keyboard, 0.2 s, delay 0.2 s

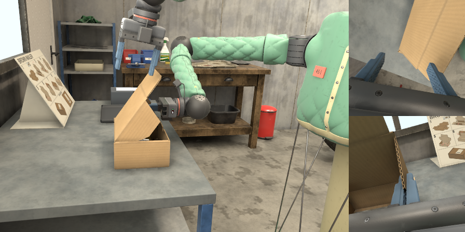R -110 266 1011, -98 -1 -18, -18 1 98, 2. L -103 108 831, -21 98 5, 94 18 28, 82. Base. Camera 1248, 1 28 96, 100 -4 0

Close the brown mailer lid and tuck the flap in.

R> x2 L> a3 f1 w24 k1 e1 l2
